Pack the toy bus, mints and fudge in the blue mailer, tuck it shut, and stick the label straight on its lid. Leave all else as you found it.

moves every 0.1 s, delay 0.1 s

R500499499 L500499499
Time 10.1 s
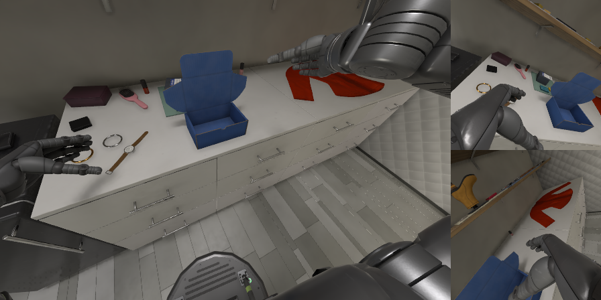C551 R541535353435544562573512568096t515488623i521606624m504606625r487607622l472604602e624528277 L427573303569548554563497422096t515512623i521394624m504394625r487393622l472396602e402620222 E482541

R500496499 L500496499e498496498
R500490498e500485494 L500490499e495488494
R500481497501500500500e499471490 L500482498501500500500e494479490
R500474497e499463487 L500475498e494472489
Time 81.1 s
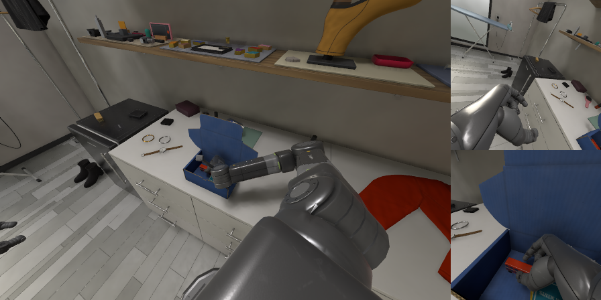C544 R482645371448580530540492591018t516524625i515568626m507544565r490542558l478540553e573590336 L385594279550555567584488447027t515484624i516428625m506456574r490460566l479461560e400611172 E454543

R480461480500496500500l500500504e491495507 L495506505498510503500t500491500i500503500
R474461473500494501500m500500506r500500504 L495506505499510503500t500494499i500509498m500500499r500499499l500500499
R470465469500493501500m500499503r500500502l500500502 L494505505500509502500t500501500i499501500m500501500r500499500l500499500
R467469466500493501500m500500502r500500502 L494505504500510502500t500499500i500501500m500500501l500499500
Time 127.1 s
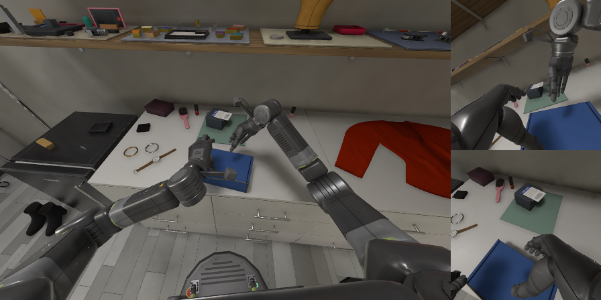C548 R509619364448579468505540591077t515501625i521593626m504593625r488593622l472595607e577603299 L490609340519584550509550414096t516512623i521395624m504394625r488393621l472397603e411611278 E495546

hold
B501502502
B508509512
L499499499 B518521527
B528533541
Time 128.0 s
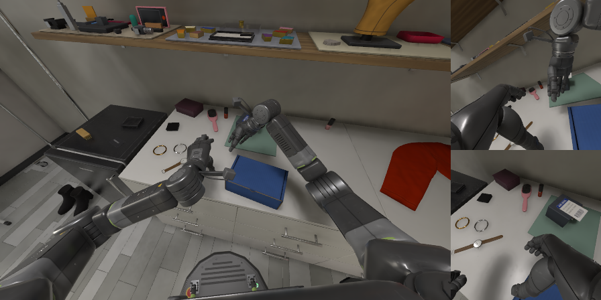C549 R510620363449580468505541591077t515501625i521593626m504593625r488593622l472595607e579603297 L490609339520584550509549413096t516512623i521395624m504394625r488393621l472397603e413611275 E495546

B507508511
R507497496
hold
hold
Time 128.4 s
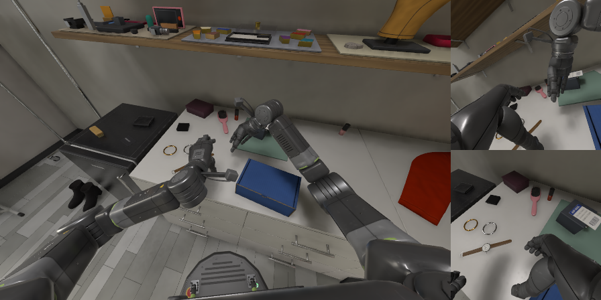C548 R510619364448579468505540592077t515501625i521593626m504593625r488593622l472595607e578603299 L491608339519584551509550414096t516512623i521395624m504394625r488393621l472397603e412611278 E495546

hold
hold
hold
hold
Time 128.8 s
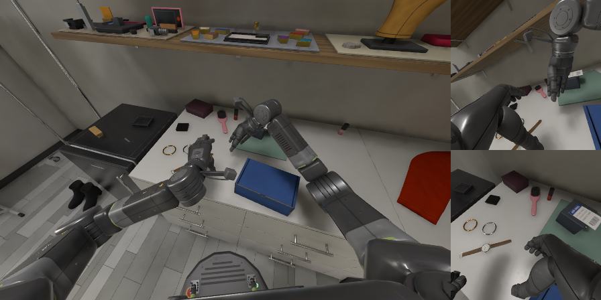C548 R509619364448579468505540591077t515501625i521593626m504593625r488593622l472595607e577603299 L490609340519584550509550414096t516512623i521395624m504394625r488393621l472397603e411611277 E495546

hold
hold
L500499499
E496500
E478496
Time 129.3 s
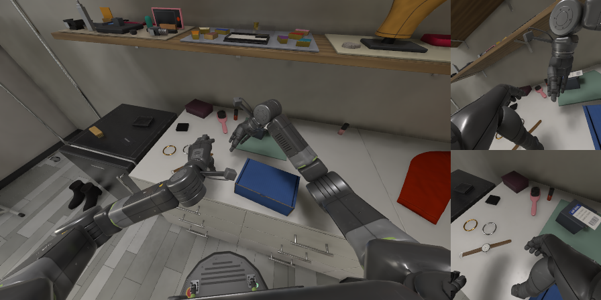C548 R509619364448579468505540591077t515501625i521593626m504593625r488593622l472595607e577603299 L490609340519584551509550414096t516512623i521395624m504394625r488393621l472397603e411611278 E495546

E452491
E433488
E433488
E453492
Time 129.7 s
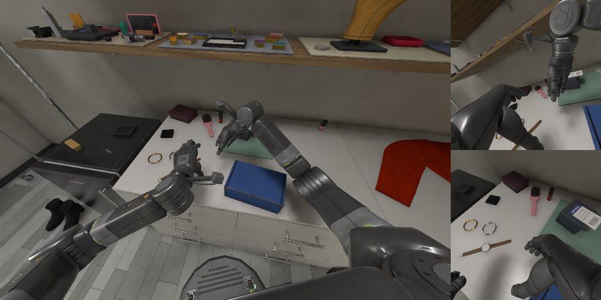C546 R484620363455579459488540591077t515501625i521593626m504593625r488593622l472595607e563604312 L469609336510584553525550417096t516512623i521395624m504394625r488393621l472397603e403612260 E485544

hold
hold
hold
hold
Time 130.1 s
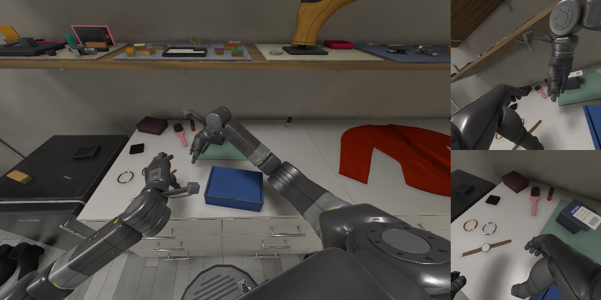C545 R468620360460579454477540589077t515501625i521593626m504593625r488593622l472595607e552604318 L457610331503584554535550420096t516512623i521395624m504394625r488393621l472397603e400612247 E478543

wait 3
Rt500498500i499503500m500493499r500498500
Rt500494500i497507500m500477491r500479496l501490503
Rt500490499i495510499m501457471r501457480l504467500
Rt501490498i495509498m502459456r502452456l508445478
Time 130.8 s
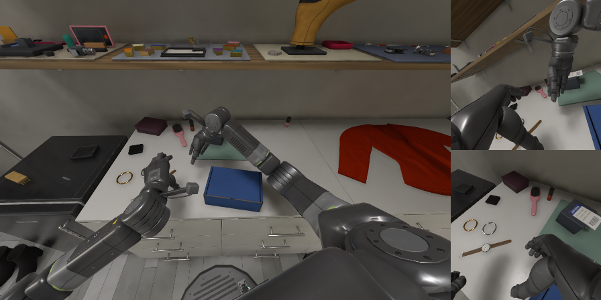C545 R467620360461579454477540589075t515495625i518600625m504569615r488572617l473583610e552604319 L456610331503584554535550421096t516512623i521395624m504394625r488393621l472397603e400612247 E478543

Rt501493498r502468452l506455454
Rr501488468l503477456
Rt500498500m501498493r501498488l500497474
Ri500501500m500499494l500501493
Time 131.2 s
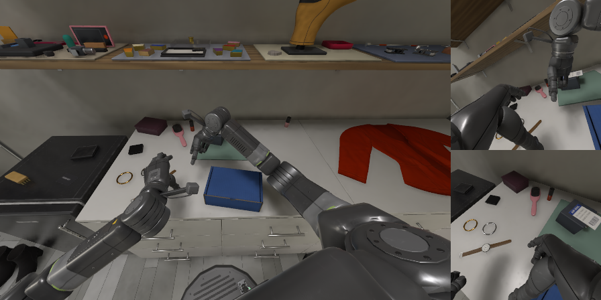C545 R467620360461579454477540589072t515488623i515605624m506544579r490540571l479538564e552604319 L456610331503584554535550421096t516512623i521395624m504394625r488393621l472397603e400612247 E478543

Rt500508502i500493502m500500495r500500495l500501496 Lt500498501i500506501m500503500r500502500l500502501
R501498500499503501500t500515502i500486502 L501499500500501500500t499495501i500509501m500506500r500505500l500504502
R503497501498507503500t500515501i500484501 L503500501500502501500r500505500l500504502
R507498505496512505500t500511500i500488500 L504500502500502501500t500494501i500505500m500506500r500505500l500505502
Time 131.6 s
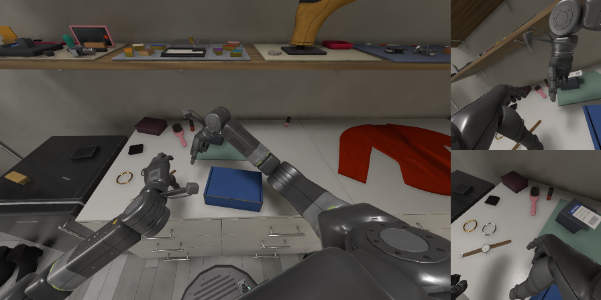C545 R468620360457578454480541589053t515500625i515592626m506544574r490540566l478539560e553605318 L457610331503584554534550420093t515509624i521403625m504399625r488398622l473402606e400612247 E478543

R510501508494515506500t500510500i500490500 L505500501500502501500t500495501i500505500m500506500r500505500l500505502
R512504511493517507500t500512500i500488500 L505500501500502501500i500505500m500506500r500505500l500505502
R513505512493517507500t500512500i500488500 L505500502501503501500i500505500m500506500r500505500l499506501
R514505513493518507500t500510500i500489500 L505500502501503501500i500505500m500505500r500505500l499505501
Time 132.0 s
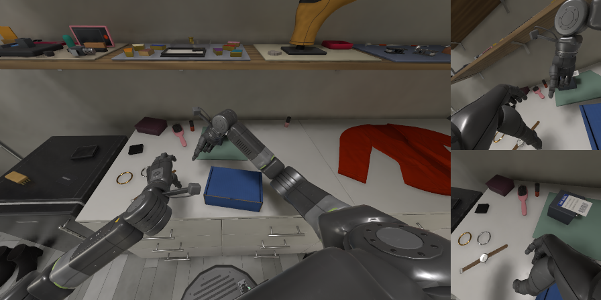C545 R471621365441570459495547588033t515513625i515578626m506544574r490540566l478539560e556608315 L459610332504584554531550419081t515503625i521409625m504406625r488403621l473411609e401612248 E478543

R514505513493518507500t500509500i500488500 L505501502500503501500t500499499i500505500m500505500r500505500l499503500
R514506513493519507500t500508500i500493500 L507502503500503501500t500498499i500505500m500505500r500505500l499499499
R514506513494518507500t500510500i500494500 L510503505500504501500t500497499i500505500m500505500r500505500l499497498
R514505513494518507500t500503499i500495499 L511504505500505501500t500496500i500505500m500505500r500505500l499497498
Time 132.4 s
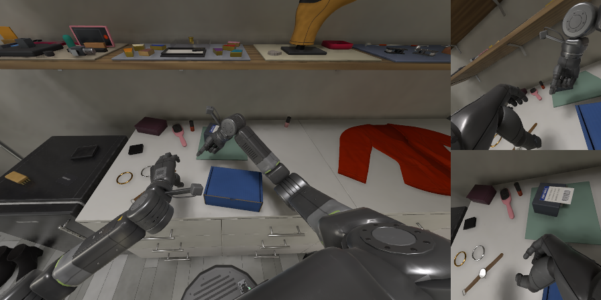C545 R476623370426560469511556582018t515524625i516568626m506544574r490540566l478539560e559612311 L461611334505584554526551418073t515501624i521415625m504412625r488410621l473418611e402612249 E478543

R514505513493518507500t501514496i502483495m500500498r500501498l501501498 L511504505500505501500t500494500i500505500m500505500r500505500l499495498
R514505513493519507500t500502500i500498500m500500501r500501500l501500500 L510504505501505501500t500494500i500505500m500505500r500505500l499492498
R514505512493518507500t501511498i501492498m500500499r500500499l501500499 L510504505501504501500t500495500i500505500m500505500r500505500
R513504512493518507500t499495502i498508503m500500501r500500501l500500501 L510504505500504502500t500494500i500505500m500505500r500505500
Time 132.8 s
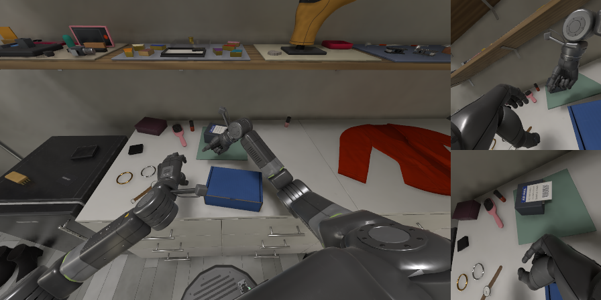C545 R481625377415550484525565572006t516531624i516560624m506543574r490540565l479539559e560616307 L465613336507584554520552417061t515495624i521421625m504418625r488416621l473412610e403612250 E478543

R513504513493518507500t499497501i499505501 L511503505500505502500t500494500i500505500m500505500r500505500e502496507
R513504513493518507500 L511504506500505502500t500494500i500505500m500505500r500505500e501496507
R513504513494518507500 L511504506500505501500t500495500i500505500m500505500r500505500
R513504512494519507500 L512505506500505501500t500495500i500505500m500505500r500505500
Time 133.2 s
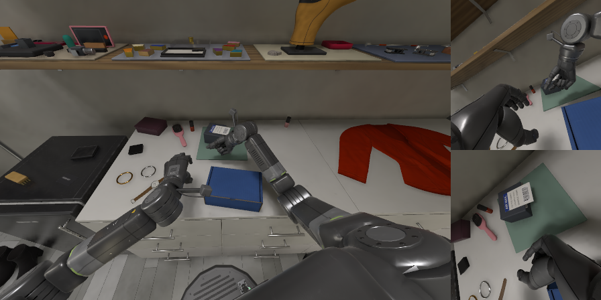C545 R486627383409541502534574558011t515529624i515565625m506544574r490540566l479539560e560619304 L470616339508584553513552415048t515489624i521427625m504424625r488422621l472410609e404611253 E478543

R513504513493519507500 L511504506501505501500t500495500i500505500m500505500r500505500
R512504513493518507500 L511504505501505502500t500495500i500505500m500505500r500505500
R512504514493518507500 L511504505501505502500t500496500i500505500m500504500r500505500
R512504513494518507500 L511503505500505501500t500496500i500505500m500504500r500505500
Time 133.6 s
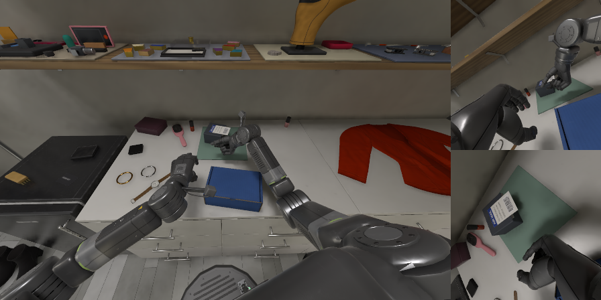C545 R491629389408533521539582542011t515528625i515565625m506544574r490540566l479539560e558621302 L475617341510584553506553415037t515483624i521433625m504430625r488428621l472410609e406611255 E478543

R512504514493519507500 L510503506500505501500t500496500i500505500m500504500r500505500
R512505513493519507500 L510502505500505501500t500496500i500505500m500504500r500505500
R511504513493518507500e494502498 L509503505501504502500t500496500i500505500m500504500r500505500
R512504513494518507500 L509502504501504501500t500496500i500505500m500504500r500505500
